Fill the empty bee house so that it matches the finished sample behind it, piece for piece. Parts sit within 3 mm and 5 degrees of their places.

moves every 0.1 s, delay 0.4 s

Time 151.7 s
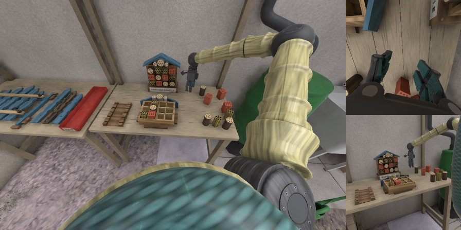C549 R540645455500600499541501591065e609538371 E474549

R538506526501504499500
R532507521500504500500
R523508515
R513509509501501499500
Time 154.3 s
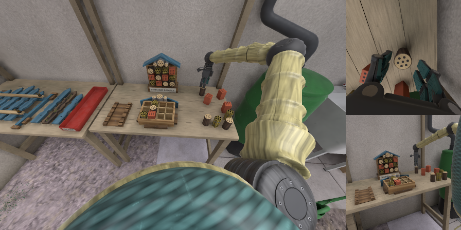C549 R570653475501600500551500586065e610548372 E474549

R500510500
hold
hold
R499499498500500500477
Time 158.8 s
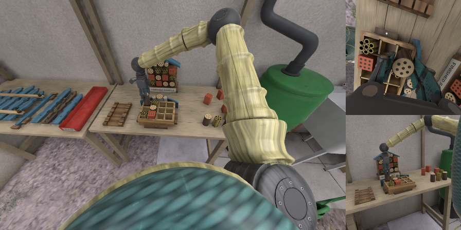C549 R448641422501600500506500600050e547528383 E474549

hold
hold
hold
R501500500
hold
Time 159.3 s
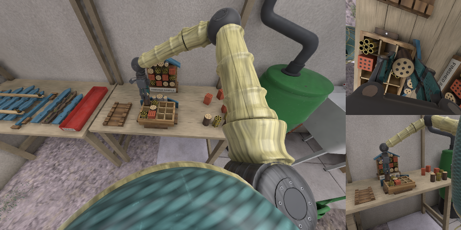C549 R448641422501600500506500600050e547528383 E474549

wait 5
R499502500
R498505500
R499508500
R499510500
R500513500
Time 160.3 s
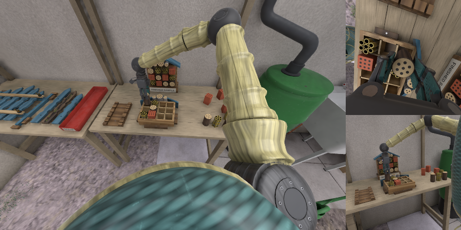C549 R448641422501600500506500600050e547528383 E474549

R500516500
R500517500
R500517499e498512504
R500516499
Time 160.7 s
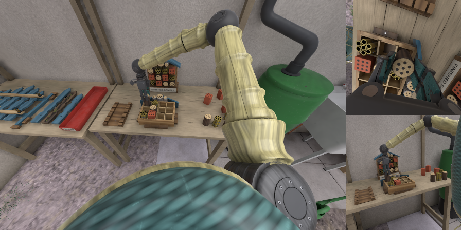C549 R448644423501600500506500600050e545530383 E474549

R500515500
R500513500
R500511499
R500507500
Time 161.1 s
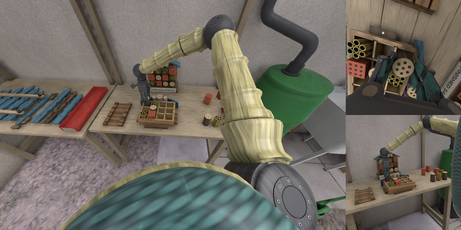C549 R447651423501600500506500600050e544533385 E474549

R500504500
hold
hold
hold
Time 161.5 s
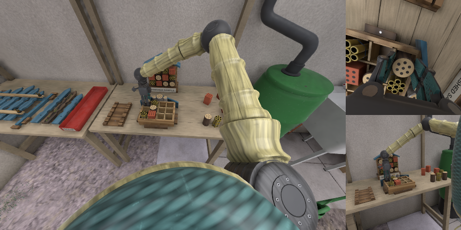C549 R448658422501600500506500600050e543537386 E474549

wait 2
R499500499500500500510
R499500499500500500509
hold
R500500500
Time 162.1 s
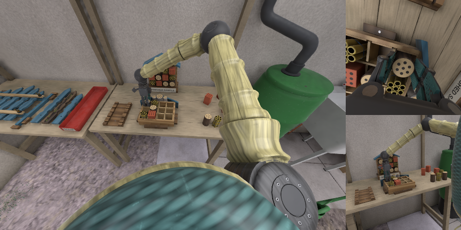C549 R448659423501600500506500600050e542537386 E474549

R500493500
R500482500
R506470501500500500507e514486496
R517464503500502500500e526482494
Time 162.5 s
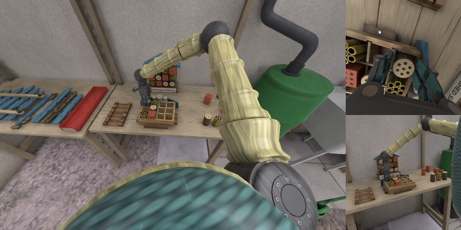C549 R447659422501600500506500600059e542537386 E474549

R532470507500504500500e534483494
R545483511500506500500e540488494
R553495513500508500500e544494494
R555501513499508500500e544499494
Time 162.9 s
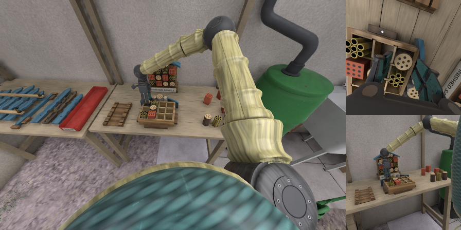C549 R451648423500600500507500600066e548531384 E474549

R555501512499508500500e542500493
R554501513500508499500e541501492
R554501513500508499500e540502491
R554502512500508499500e539502490
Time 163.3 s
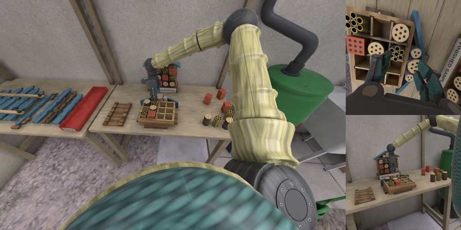C549 R472644428500600500517500599066e566528382 E474549

R554501513500509499500e539503489
R554501513500508499500e538504488
R555501513500508500500e538505486
R555501512500508500500e537505485
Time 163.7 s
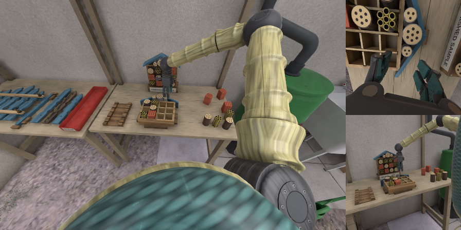C549 R493644434500600500527500596066e580528379 E474549

R555501512500509499500e535506485
R554500513501508499500e533508486
R554501513500508499500e532509485
R554501512500508499500e530509485
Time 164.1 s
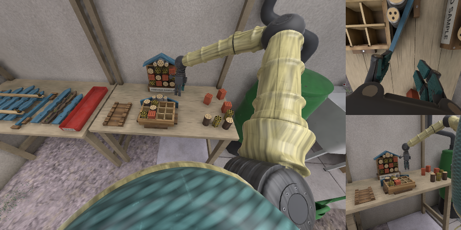C549 R516645439500600500539500592066e597530374 E474549

R553502512500508499500e528510485
R554504512500508499500e526512486
R550505512500508500500
R542507510501506500500
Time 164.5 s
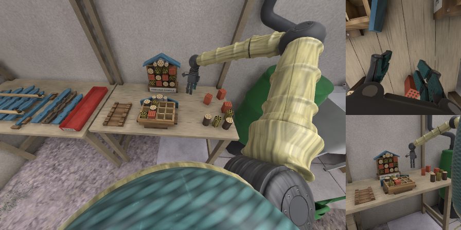C549 R540646445500600500550500586066e612534367 E474549

R530509507501504499500
R516509503500502499500
R507507501
R501503500
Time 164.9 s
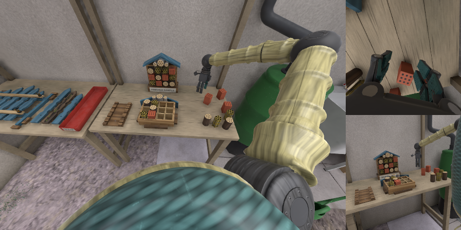C549 R562648451500600500560500580066e623539361 E474549

hold
hold
R499499499
hold
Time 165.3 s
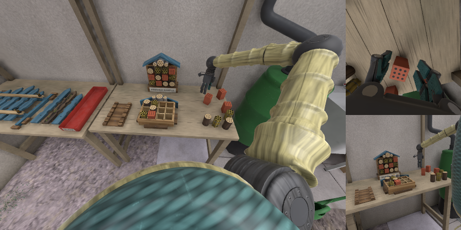C549 R568652452500600500562500578066e625541360 E474549

hold
hold
hold
hold
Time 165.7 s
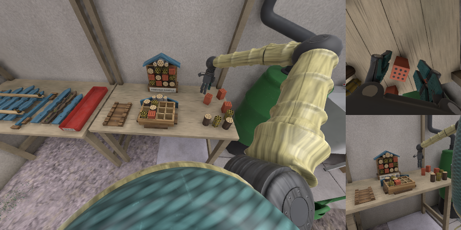C549 R569651452501600500562500578066e626541360 E474549

hold
hold
hold
R499499500
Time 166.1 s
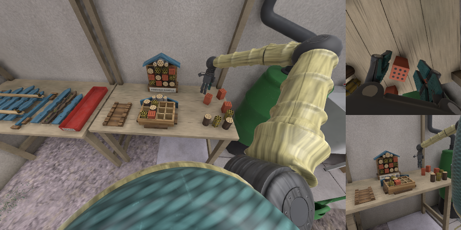C549 R569652452500600500562500578066e626541360 E474549

hold
hold
hold
R499499499
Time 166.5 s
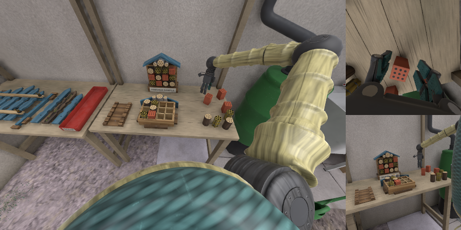C549 R569651452501600500562500578066e626541360 E474549

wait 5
R500504499
R501510498
R501517498
R500521499e497509505
R500518500e498509504
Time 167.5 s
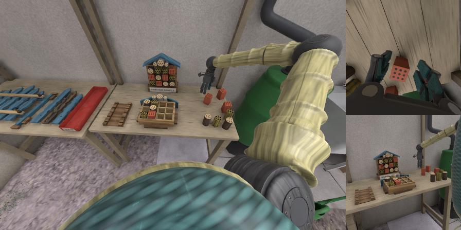C549 R569651452501600500562500578066e626541360 E474549

R500511500
R499504499
R499500499
hold
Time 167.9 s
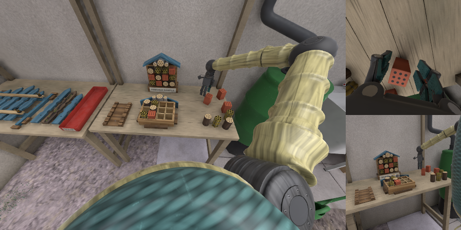C549 R569659452501600500562500578066e625544362 E474549

R500499500500501500477
hold
hold
R499499499
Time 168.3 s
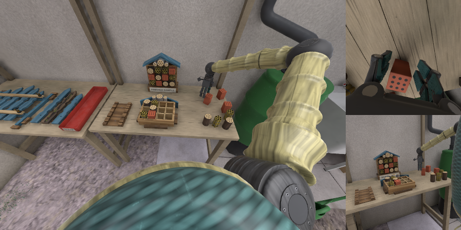C549 R569661452501600500562500578066e624545363 E474549

hold
hold
R498488499
R496476498500499500500
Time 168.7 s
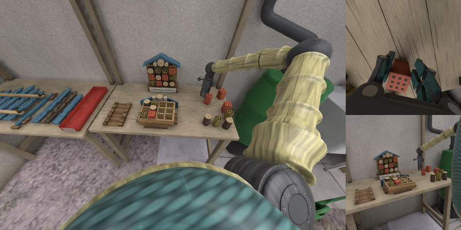C549 R569661452501600500563500578052e624545363 E474549

R488463495
R479456492500498499500e501484494
R467458489500496499500e496484498
R458466486500494499500e490483502
R452475484500493500500e484483506
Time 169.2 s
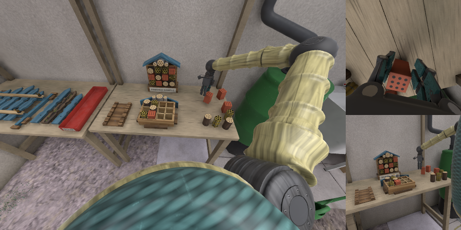C549 R567653451500600500562500578052e625541360 E474549

R449481483499494500500e480486509
R448487483499494500500e478488511
R448491483500493500500e476489512
R449494483500493500500e475489512
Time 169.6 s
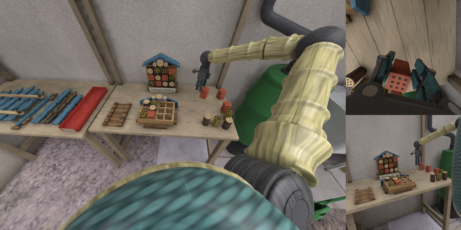C549 R553640446501600501557499582052e622536359 E474549

R451494483500493500500e473490512
R452494484499493500500e470489512
R451495484499493500500e469490512
R448493483500493500500e467490512
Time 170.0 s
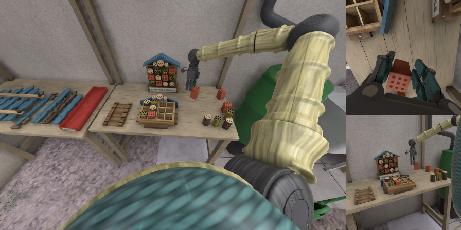C549 R529635439501600501547499588052e612528366 E474549

R448492481500493500500e465489511
R448492481500493500500e464490510
R450493484500493500500e464492510
R449493484500493500500e462493510
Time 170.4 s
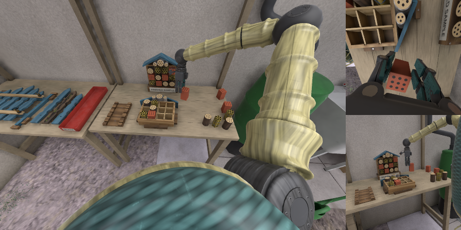C549 R511633432501600500539500592052e601525369 E474549

R449493483500493500500e461494509
R449493482500493500500e461494507
R449493482500493500500e460495506
R449493483500493500500e459496506
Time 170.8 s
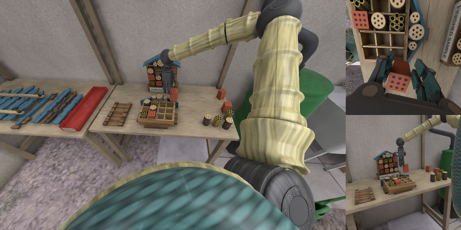C549 R489631425501600500529499596052e586521374 E474549

R449494483500493500500e459497505
R449495483500493500500e457498504
R450499483500493500500e457501503
R451505484500494500500e457505503
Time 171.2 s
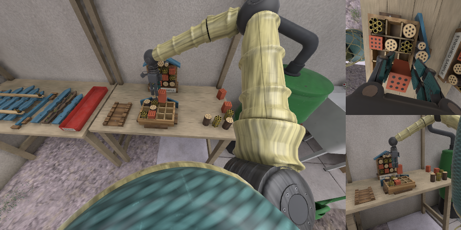C549 R464628417501600500518500598052e565518377 E474549

R457513485500495500500e460510504
R474524491
R491529497
R501525500
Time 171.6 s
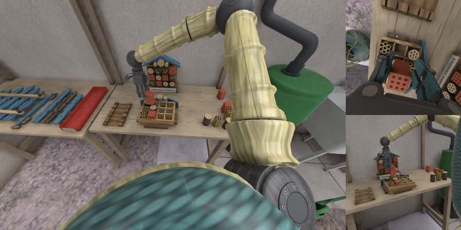C549 R445627411501600500509500600052e551517379 E474549

R502515500
R501506499
R500501499
hold
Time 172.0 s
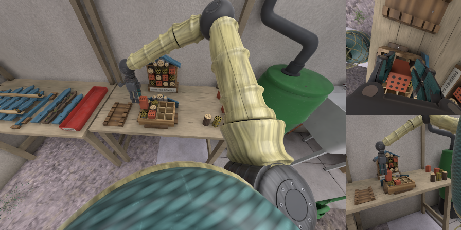C549 R436639407500600500505500600052e537523381 E474549

hold
hold
hold
hold
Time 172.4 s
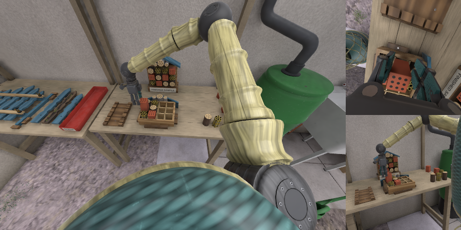C549 R436641407500600500506500600052e537524381 E474549

hold
hold
R501499500
hold
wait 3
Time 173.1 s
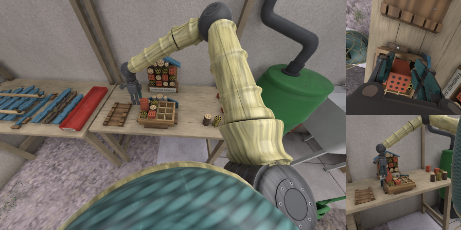C549 R436641407500600500506500600052e537524381 E474549

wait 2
R500501500500500499500
R500504501
R500508500
R500510500e499508503
R500513500
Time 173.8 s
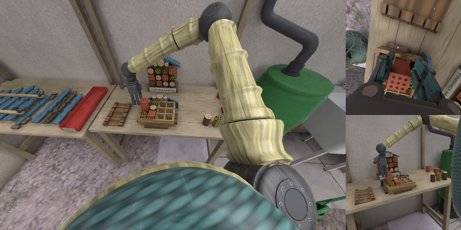C549 R436641408501600500506500600052e537524381 E474549

R500515500
R500516499
R499515499
R500515499
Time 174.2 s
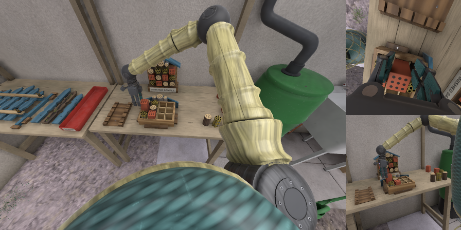C549 R436645408501600500506500600052e536526382 E474549

R500515499
R500513499e498510503
R500509500e499509503
R500506500e498506502
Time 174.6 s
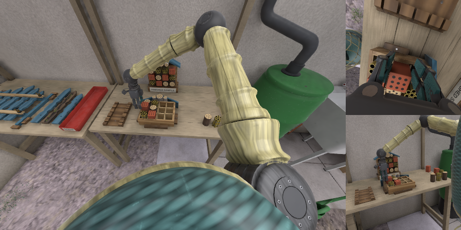C549 R436653408501600500506500600052e534531383 E474549

R500504499e497501500
hold
hold
hold
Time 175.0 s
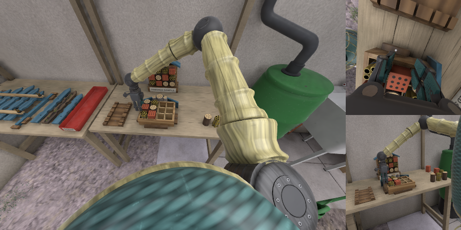C549 R436658408501600500506500600052e533534384 E474549

hold
hold
R500500500500500500510
R500500500500500500504
hold
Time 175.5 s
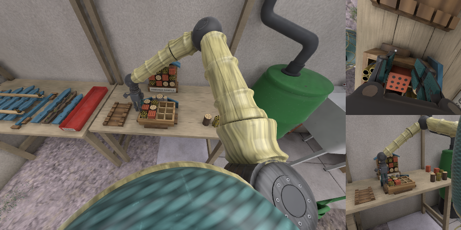C549 R436659408501600500506500600052e533534384 E474549

hold
hold
hold
R500493499
R500482499
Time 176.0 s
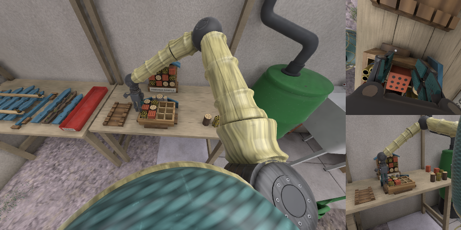C549 R436659408501600500506500600056e533534384 E474549

R504469499500500500505
R512461499e521478494
R526466499500499500500e533481495
R543482498500497500500e544487496
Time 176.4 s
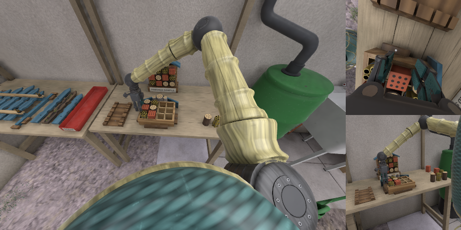C549 R436657408501600500506500600056e533533384 E474549

R554495497499497500500e551492496
R557500496499497500500e552495495
R556500496500497499500e551495493
R557501496500496499500e552498492
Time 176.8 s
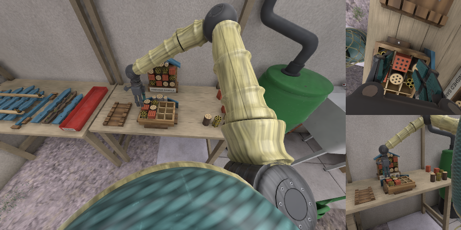C549 R444643407501600501504499600061e542525382 E474549

R557501496500497499500e553500490
R558502497500497499500e553502487
R557502497499497499500e553504485
R556501497499497499500e553505483
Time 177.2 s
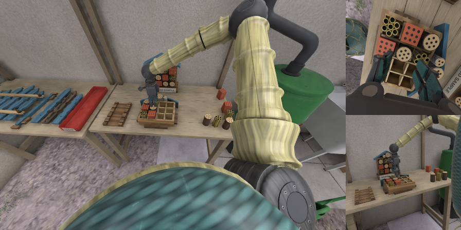C549 R471643406500600501499499600061e570522379 E474549

R556500496500497499500e553506481
R556501496500496499500e554509478
R556501496500496499500e555512475
R556501497500497499500
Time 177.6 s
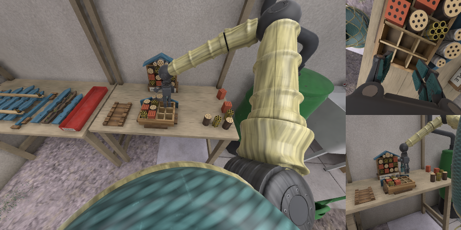C549 R496643404500600500494500600061e593523372 E474549

R557501497500497499500
R557500497500497499500e554523467
R557500497500497499500e555530464
R558501497500497499500e553536461
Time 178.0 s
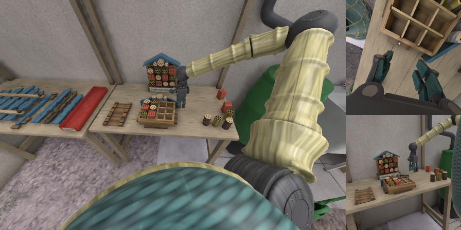C549 R520644403500600500489500599061e617529362 E474549

R554501497500497499500e548541461
R545500497e541544464
R539500498500498499500e534548467
R536500498e528557469
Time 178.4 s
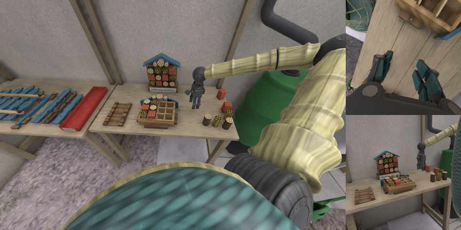C549 R544645402500600501484499599061e641542346 E474549

R532501498499498498500e522563470
R530501498e515566474
R529501499500499499500e511558474
R535500499500498499500e510546471
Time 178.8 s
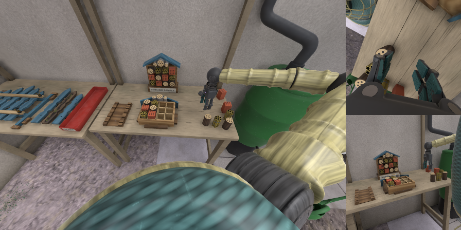C549 R562645401499600500481499598061e658565331 E474549

R546500497500497498500e509548465
R554501496500497499500e507551460
R557503495500498499500e505544460
R554505496500498499500e505527466
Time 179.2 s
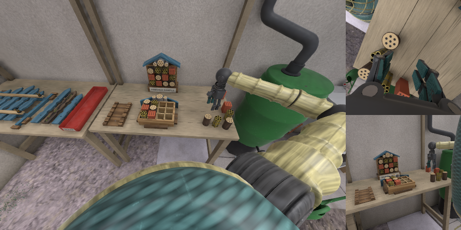C549 R575645400500600500478500598061e663591318 E474549

R546507498500498498500e507508473
R534508498500498498500e506501480
R520508498
R509506499
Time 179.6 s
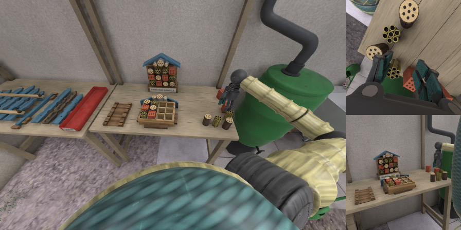C549 R595647399499600500474499597061e665607305 E474549

R502503500
R499500499
hold
hold
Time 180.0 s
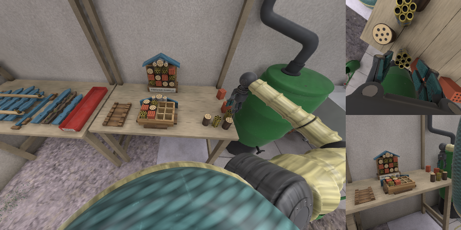C549 R607651398500600500472500596061e666611295 E474549

hold
hold
hold
hold
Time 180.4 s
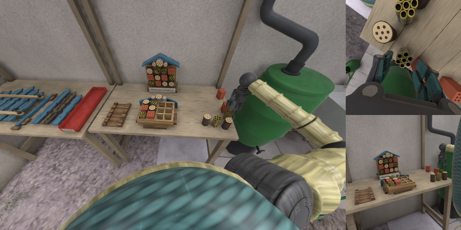C549 R606651397501600500472500596061e665611294 E474549

hold
hold
hold
hold
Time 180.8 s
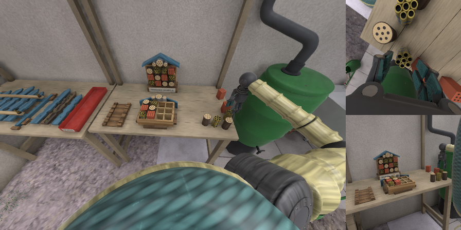C549 R606651397501600500472500596061e666611295 E474549

R501502501
hold
hold
hold
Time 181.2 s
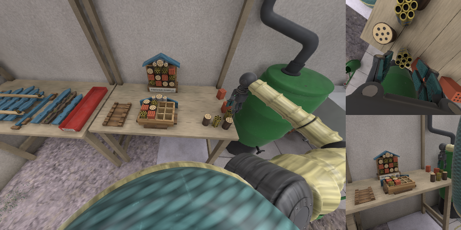C549 R607651398501600500472500596061e667611295 E474549

R501506500
R500511501
R499518501
R499521500e499504498
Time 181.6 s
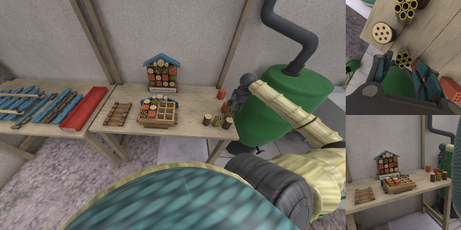C549 R609651399501600500472500596061e668611296 E474549

R499518499e499506497
R498511499
R498504499
hold
